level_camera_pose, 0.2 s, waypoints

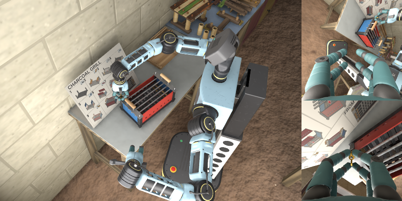R -131 1216 852, -2 100 0, 99 2 12, 2, tips 19 -9 131, 19 9 130, -19 7 131, -19 -8 131. L -28 1057 436, 7 77 64, 9 -64 76, 20, tips 19 18 131, 19 -18 131, -19 -18 131, -19 18 131. Base. Camera 2157, 2 83 56, 100 -3 0
R467804463498600500599502512002t500500500i500500500m500500500r500500500 L493764359507577564509436576020t500500500i500500500m500500500r500500500 B500500500

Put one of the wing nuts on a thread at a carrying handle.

R468804463498600500600502509010t500496500i500504500m500504500r500495500
